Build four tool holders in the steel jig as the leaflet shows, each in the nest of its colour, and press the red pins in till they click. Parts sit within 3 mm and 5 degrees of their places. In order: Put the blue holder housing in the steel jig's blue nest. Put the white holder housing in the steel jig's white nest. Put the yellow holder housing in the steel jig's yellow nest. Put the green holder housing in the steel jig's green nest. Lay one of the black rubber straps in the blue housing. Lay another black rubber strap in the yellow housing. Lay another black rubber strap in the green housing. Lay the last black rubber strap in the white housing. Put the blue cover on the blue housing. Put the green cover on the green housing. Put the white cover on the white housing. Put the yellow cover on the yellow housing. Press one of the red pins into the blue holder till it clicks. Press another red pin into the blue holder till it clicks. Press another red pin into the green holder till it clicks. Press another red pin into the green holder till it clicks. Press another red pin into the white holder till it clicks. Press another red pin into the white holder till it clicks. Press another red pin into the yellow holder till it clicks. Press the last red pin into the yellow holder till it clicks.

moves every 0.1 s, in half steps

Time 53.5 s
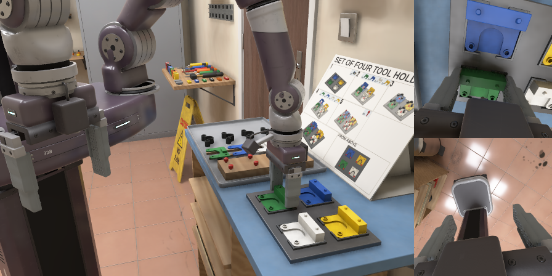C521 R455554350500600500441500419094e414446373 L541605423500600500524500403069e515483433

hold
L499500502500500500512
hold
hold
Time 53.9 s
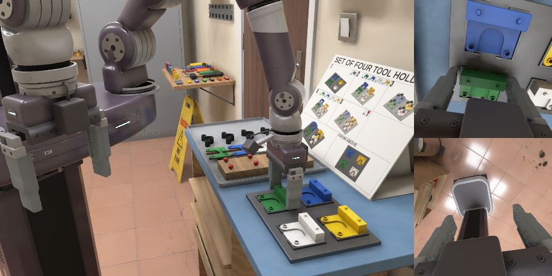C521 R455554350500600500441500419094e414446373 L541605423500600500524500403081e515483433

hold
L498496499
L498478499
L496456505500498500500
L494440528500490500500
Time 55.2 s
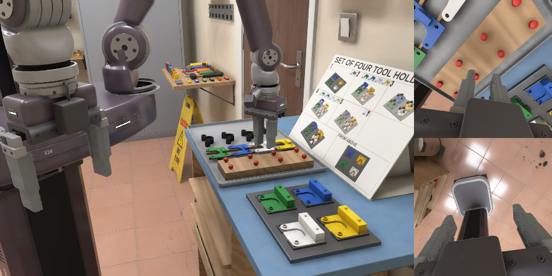C521 R455554351500600500441500419094e414446373 L535591468500600499577499436027e508469464

L483498633502438501500
L483498633502438501500
L484500634504438501500
L484500634504440501500
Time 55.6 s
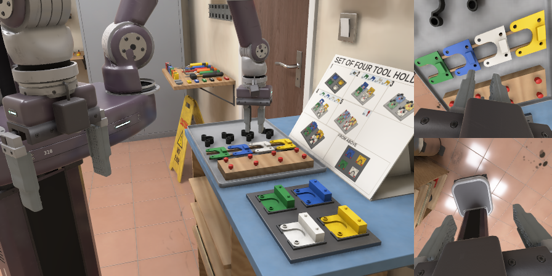C521 R455554351500600500441500419094e414446373 L532591495500600499597500476027e505470482

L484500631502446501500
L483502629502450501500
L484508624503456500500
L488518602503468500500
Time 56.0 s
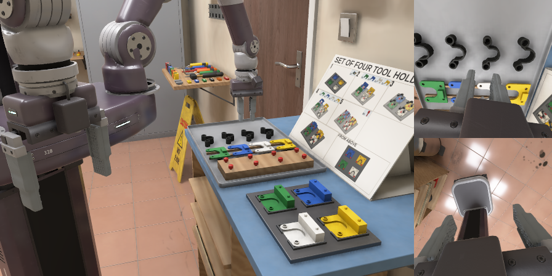C521 R455554351500600500441500419094e414446373 L528592522500600498599500512027e501475498

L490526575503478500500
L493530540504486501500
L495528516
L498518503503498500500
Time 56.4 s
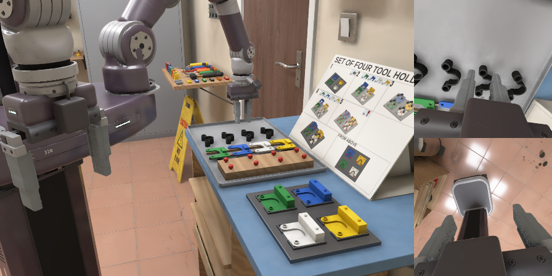C521 R455554351500600500441500419094e414446373 L527598532500600499597500523027e501482505

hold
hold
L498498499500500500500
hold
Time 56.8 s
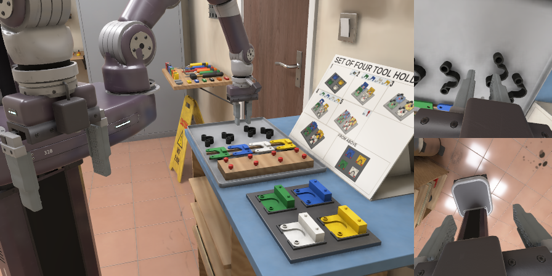C521 R455554351500600500441500419094e414446373 L527599533500600500597500523027e501483505

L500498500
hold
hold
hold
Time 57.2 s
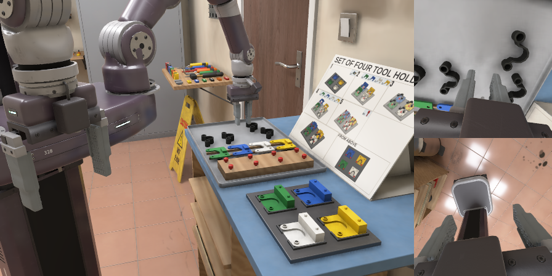C521 R455554351500600500441500419094e414446373 L527599533500600500597500523027e501483505

hold
L501486506
L505476521500502500500
L514480549500504500500
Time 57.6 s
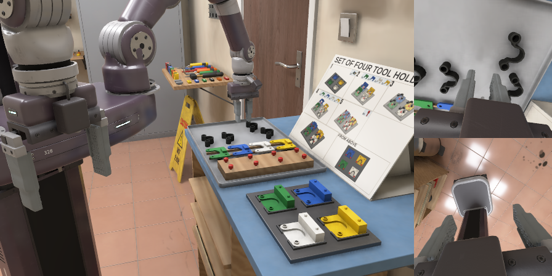C521 R455554351500600500441500419094e414446373 L528596535500600500597500523027e501482505

L522494575500508500500
L524502579500508500500
L520506568501508498500
L513510547
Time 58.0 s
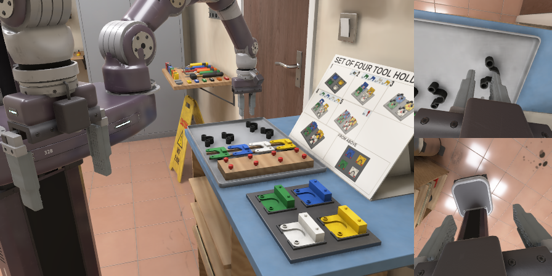C521 R455554351500600500441500419094e414446373 L532597550500600499598500517027e501490512

L507512527503502500500
L502510511
L500502503
hold
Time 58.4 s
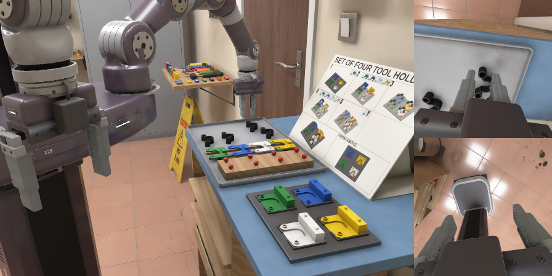C521 R455554351500600500441500419094e414446373 L533599554500600500599500517027e502494514

hold
hold
hold
L500498497
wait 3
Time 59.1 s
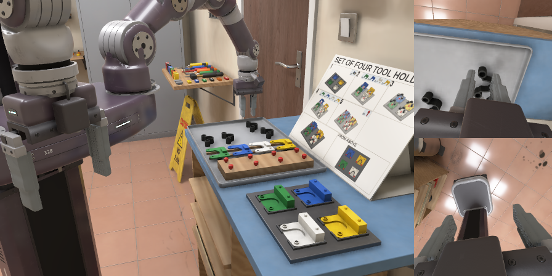C521 R455554351500600500441500419094e414446373 L533599554500600500599500517027e502493514

L498508499
L498518499
L498524499
L498526499
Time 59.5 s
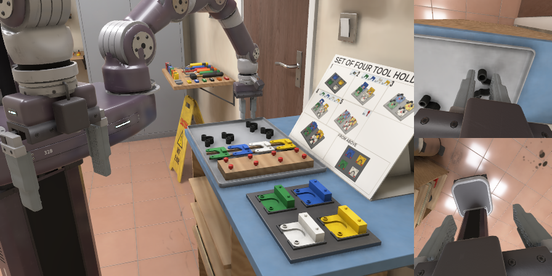C521 R455554351500600500441500419094e414446373 L533602554500600500599500517027e502496515

L500526497
L498520499
L498514499
L498508499
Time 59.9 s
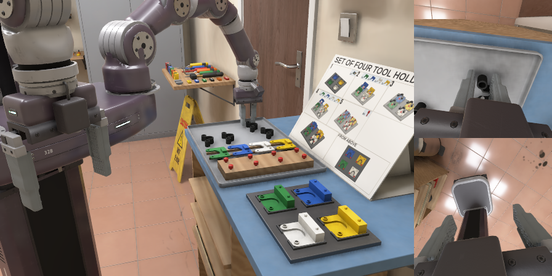C521 R455554351500600500441500419094e414446373 L533607554500600500599500517027e503500515

hold
L498500499
L498498499500500500497
L498498499500500500496
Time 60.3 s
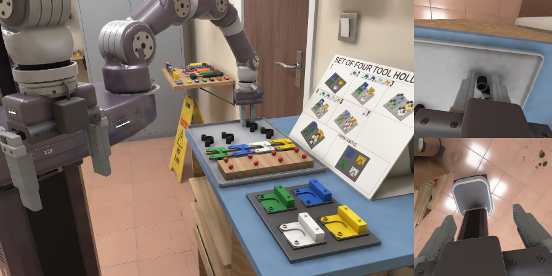C521 R455554351500600500441500419094e414446373 L533608554500600500599500517024e503500516

hold
L498498499500500500497
hold
L498498499500500500497
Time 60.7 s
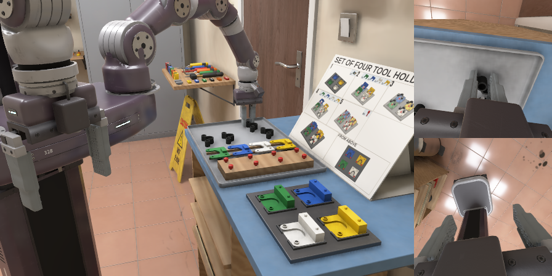C521 R455554351500600500441500419094e414446373 L533608554500600500599500517020e503500516

hold
L500498497500500500497
hold
L498498499
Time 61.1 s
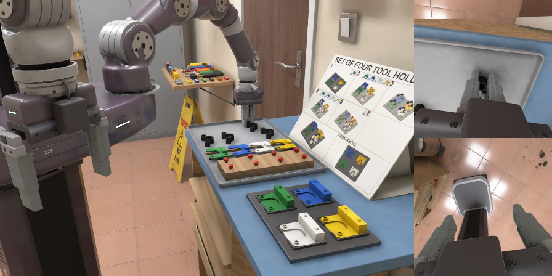C521 R455554351500600500441500419094e414446373 L534608554500600500599500517016e503500515

L498494499501500498496
L498478499501500498509
L498458496500500500497
L500436483500500500509
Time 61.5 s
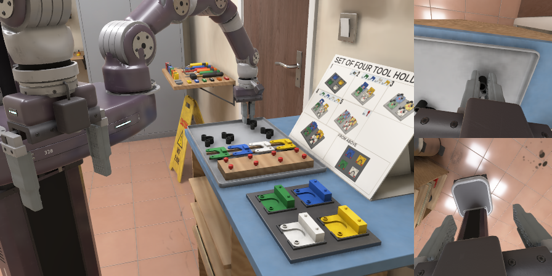C521 R455554351500600500441500419094e414446373 L534604554500600500599500517015e503497515

L503426462500498500509
L508438431
L509458405
L511478392
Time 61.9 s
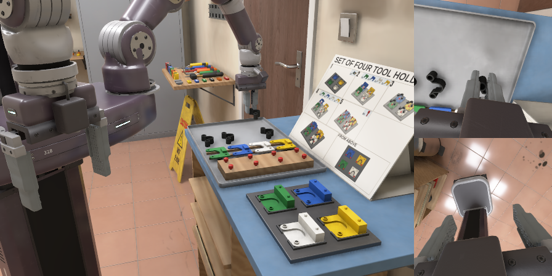C521 R455554351500600500441500419094e414446373 L535591541501600501598499518014e502483506

L514490389496498502500
L512496388
L512498388
L512498388498498499500
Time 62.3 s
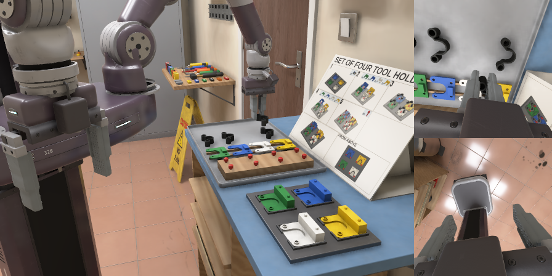C521 R455554351500600500441500419094e414446373 L539590518499600500598500518014e506476493

L512498388
L512498388498498499500
L512500388
L510500387497498500500
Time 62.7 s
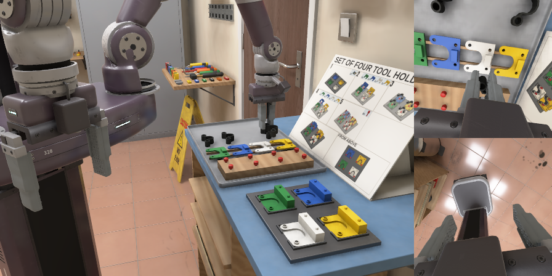C521 R455554351500600500441500419094e414446373 L542590495500600501598500520014e509473480

L512498388
L510498387
L512498388498498499500
L510498387
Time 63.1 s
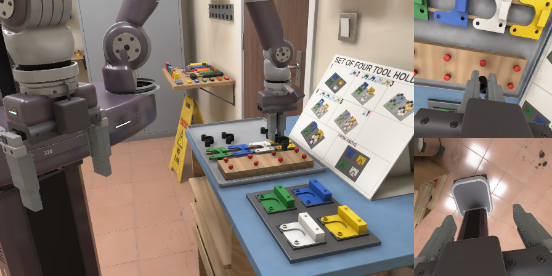C521 R455554351500600500441500419094e414446373 L545590472500600501598500521014e511472466

L510500387497498500500
L510500387497498500500
L511502389
L513510391
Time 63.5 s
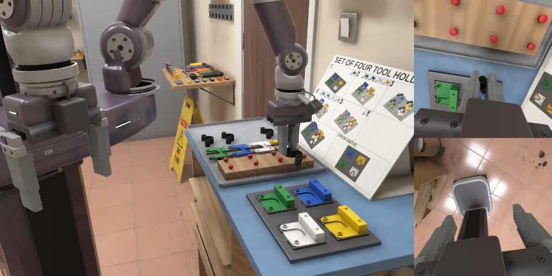C521 R455554350500600500441500419094e414446373 L548590449499600501597500523014e513473451

L511520399
L504534429497498498500
L501544464
L499542487498500499500
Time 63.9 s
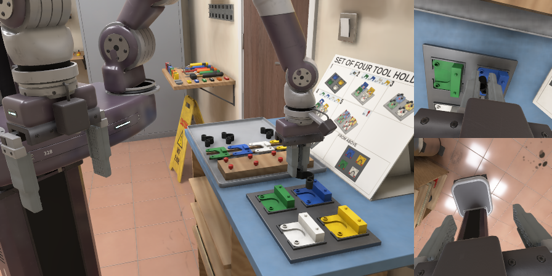C521 R455554350500600500441500419094e414446373 L550597434500600500597500523014e516480442

L500530497
L498518499
L498508499
hold
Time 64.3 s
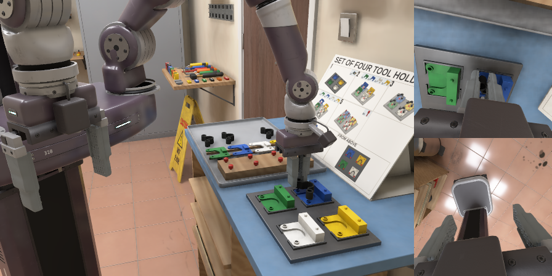C521 R455554351500600500441500419094e414446373 L551602433500600500597500523014e518484441

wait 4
L499498502
hold
hold
hold
L497500500
L497504500500502500500
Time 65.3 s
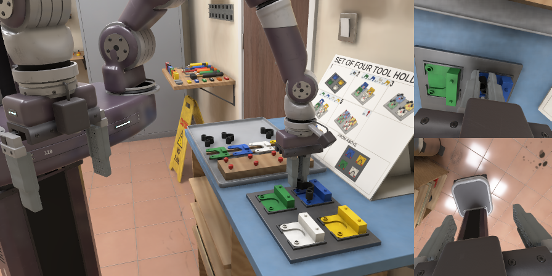C521 R455554350500600500441500419094e414446373 L551603433500600500597500523014e518484441

L498506499
L498506499
L497508500
L497508500
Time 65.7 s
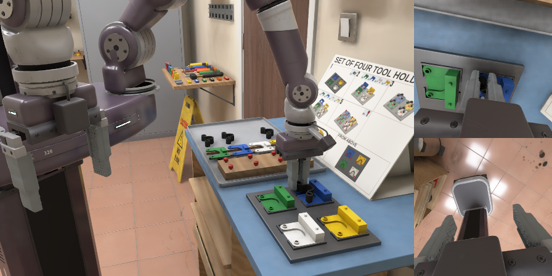C521 R455554350500600500441500419094e414446373 L551604433500600500597500522015e519485441

hold
L497504500500500500509
hold
hold
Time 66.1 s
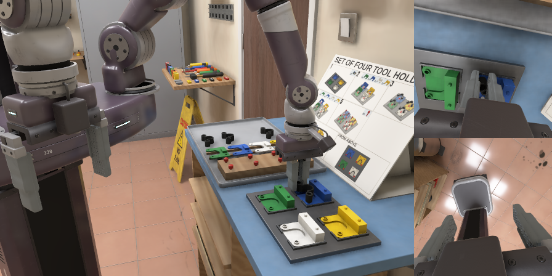C521 R455554350500600500441500419094e414446373 L551605433500600500597500522015e519486441

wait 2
L497498500
L497496500
hold
L497498500500498500500
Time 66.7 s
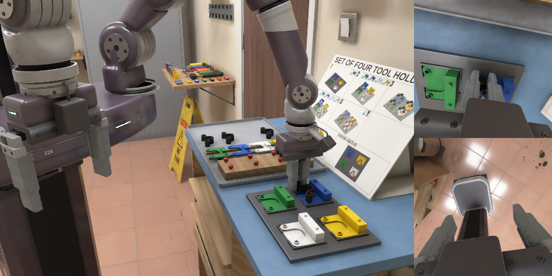C521 R455554350500600500441500419094e414446373 L551605433500600500597500522015e519485441

L497502500
L497506500
L497506500
hold
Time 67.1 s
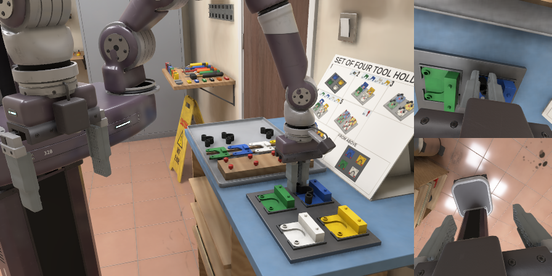C521 R455554350500600500441500419094e414446373 L550606433500600500597500523015e519486440

hold
L497498500500500500513
hold
hold
hold
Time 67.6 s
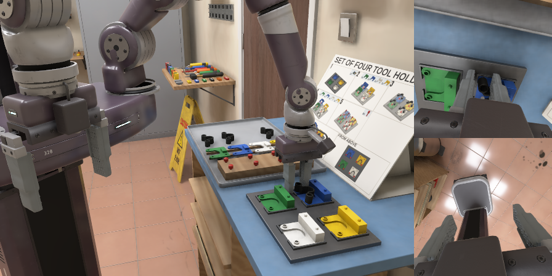C521 R455554350500600500441500419094e414446373 L550606433500600500597500523028e519486440

L500488500
L500468500
L496450512
L495436534
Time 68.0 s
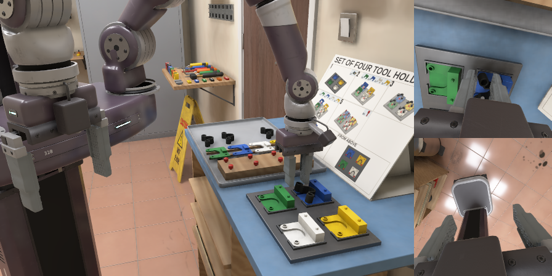C521 R455554350500600500441500419094e414446373 L550600434500600500597500523028e517482442

L495440561
L495456585
L495476603
L496490611
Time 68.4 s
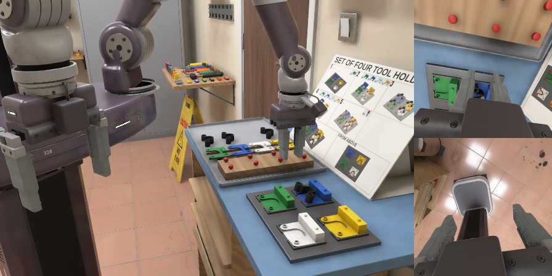C521 R455554350500600500441500419094e414446373 L549591450500600499597500523028e513474453

L495496612
L494498611
L494500611
L494500611
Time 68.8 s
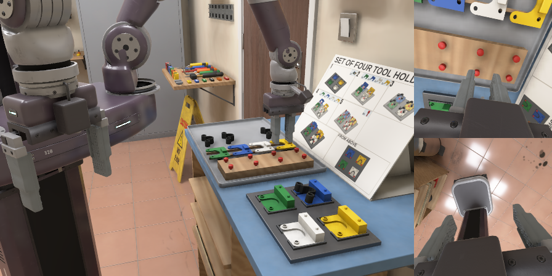C521 R455554351500600500441500419094e414446373 L548591473500600499597500523028e512473467

L494498611
L494498611
L495498610
L492500610
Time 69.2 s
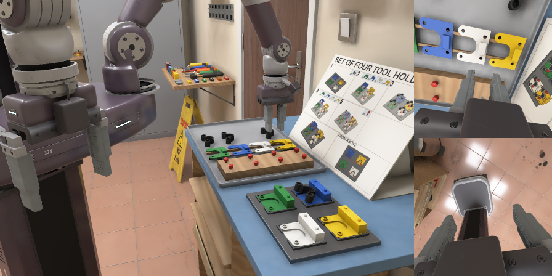C521 R455554351500600500441500419094e414446373 L547591496500600499597501523028e511475481

L492498610
L494498611
L493502609503500500500
L493508609
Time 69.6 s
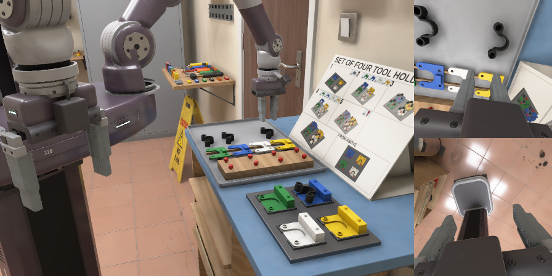C521 R455554351500600500441500419094e414446373 L545591519500600499597500523028e509480494

L494514597
L494522580
L495528551
L497530525
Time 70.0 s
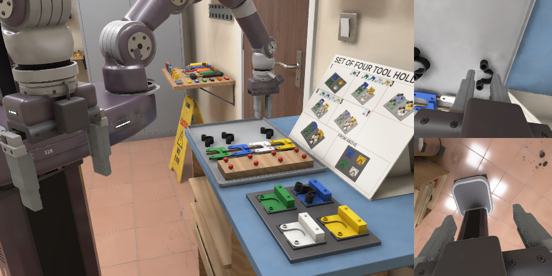C521 R455554351500600500441500419094e414446373 L544595535500600499597501523028e508488503

L499522509
hold
L498500499
L498498499
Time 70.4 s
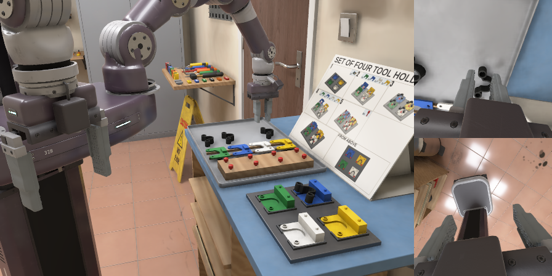C521 R455554351500600500441500419094e414446373 L544598537500600499597500523028e509491504

hold
L498504499
L498514499
L500522500503498500500
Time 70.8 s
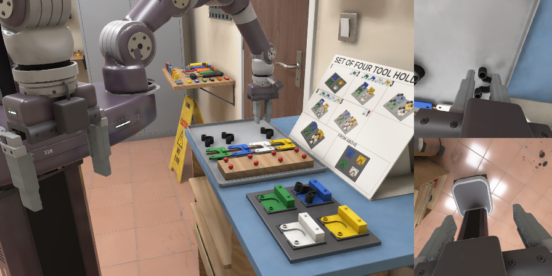C521 R455554351500600500441500419094e414446373 L544600537500600500597500523028e509492505

L500526500
L498526499500500500500
L497522498
L498518499
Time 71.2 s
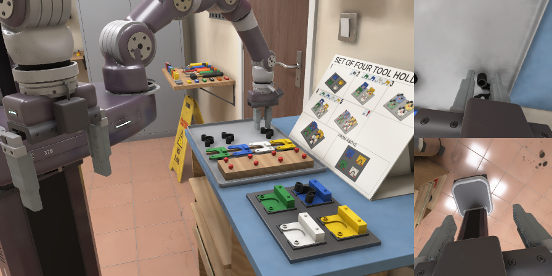C521 R455554351500600500441500419094e414446373 L544605537500600500597500524028e510496505

L498512499
L498506499
hold
hold
